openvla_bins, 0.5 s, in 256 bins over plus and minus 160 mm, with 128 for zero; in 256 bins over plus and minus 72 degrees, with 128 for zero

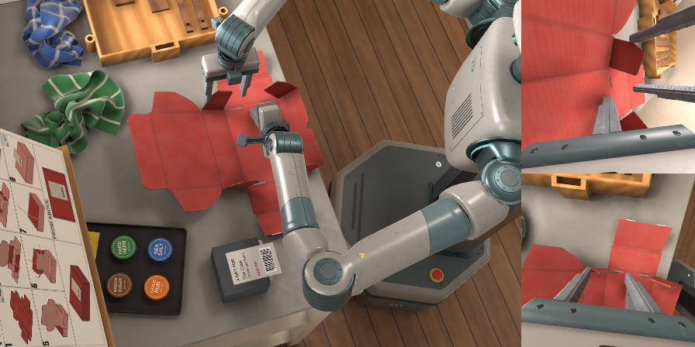R -89 -202 1746, -13 38 92, 95 -21 22, 81. L -14 -158 1803, -27 -39 88, -11 -90 -43, 0. Base. Camera 1616, 11 -38 -92

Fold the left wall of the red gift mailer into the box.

168 115 129 132 142 123 179 128 128 128 128 128 128 0 128 128 128
